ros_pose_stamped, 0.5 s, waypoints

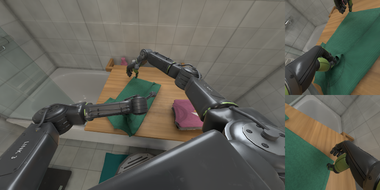R 670 -181 806, 1 -2 -100, 72 70 -1, 37, tips 14 21 124, 21 73 126, 4 73 126, -12 73 122, -28 75 110. L 395 -74 792, -1 1 -100, -94 -33 0, 0, tips 14 -49 122, 22 -51 125, 4 -51 125, -13 -47 122, -28 -49 109. Base. Head -22 52. Camera 93 -30 1327, 57 -23 -79, -37 -93 0
right_pose: {position: {x: 0.6699, y: -0.1809, z: 0.8064}, orientation: {x: 0.388, y: 0.921, z: -0.006, w: 0.007}}
right_gripper: {position: 0.0372}
right_thumb: {thumb_x: 0.0145, thumb_y: 0.0207, thumb_z: 0.1242}
right_index: {index_x: 0.0208, index_y: 0.0730, index_z: 0.1257}
right_middle: {middle_x: 0.0039, middle_y: 0.0729, middle_z: 0.1255}
right_ring: {ring_x: -0.0123, ring_y: 0.0733, ring_z: 0.1217}
right_little: {little_x: -0.0275, little_y: 0.0748, little_z: 0.1096}
left_pose: {position: {x: 0.3950, y: -0.0738, z: 0.7920}, orientation: {x: -0.816, y: 0.577, z: 0.004, w: 0.001}}
left_gripper: {position: 0.0000}
left_thumb: {thumb_x: 0.0136, thumb_y: -0.0492, thumb_z: 0.1221}
left_index: {index_x: 0.0223, index_y: -0.0506, index_z: 0.1254}
left_middle: {middle_x: 0.0041, middle_y: -0.0513, middle_z: 0.1250}
left_ring: {ring_x: -0.0126, ring_y: -0.0472, ring_z: 0.1218}
left_little: {little_x: -0.0280, little_y: -0.0491, little_z: 0.1088}
base: {forward: 0.0000, left: 0.0000, turn_left: 0.000}
head: {pan: -0.383, tilt: 0.907}

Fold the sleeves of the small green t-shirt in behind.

right_pose: {position: {x: 0.6699, y: -0.1810, z: 0.8064}, orientation: {x: 0.388, y: 0.921, z: -0.006, w: 0.007}}
right_gripper: {position: 0.0375}
right_thumb: {thumb_x: 0.0147, thumb_y: 0.0212, thumb_z: 0.1242}
right_middle: {middle_x: 0.0039, middle_y: 0.0730, middle_z: 0.1255}
right_ring: {ring_x: -0.0123, ring_y: 0.0734, ring_z: 0.1217}
right_little: {little_x: -0.0274, little_y: 0.0742, little_z: 0.1096}
left_pose: {position: {x: 0.4476, y: -0.0241, z: 0.7971}, orientation: {x: -0.823, y: 0.568, z: 0.005, w: 0.001}}
left_thumb: {thumb_x: 0.0205, thumb_y: -0.0786, thumb_z: 0.1037}
left_index: {index_x: 0.0190, index_y: -0.0306, index_z: 0.1150}
left_middle: {middle_x: 0.0048, middle_y: -0.0420, middle_z: 0.1200}
left_little: {little_x: -0.0279, little_y: -0.0490, little_z: 0.1088}
base: {forward: 0.0001, left: 0.0000, turn_left: 0.000}
